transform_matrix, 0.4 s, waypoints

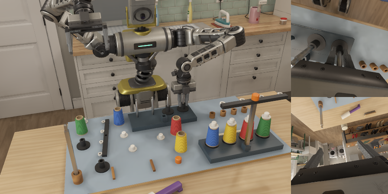R 516 -277 1358, 72 0 -70, 0 100 0, 110. L 325 136 956, 0 0 -100, 0 100 0, 23. Base. Camera 1401 -266 1652, -85 17 -50, 22 98 -4
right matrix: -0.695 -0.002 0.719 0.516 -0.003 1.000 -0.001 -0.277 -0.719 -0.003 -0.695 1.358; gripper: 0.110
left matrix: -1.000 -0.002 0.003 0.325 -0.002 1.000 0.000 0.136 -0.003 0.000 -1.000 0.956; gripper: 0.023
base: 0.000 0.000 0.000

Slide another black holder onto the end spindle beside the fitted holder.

left matrix: -1.000 -0.002 0.004 0.325 -0.002 1.000 0.000 0.136 -0.004 0.000 -1.000 0.952; gripper: 0.015
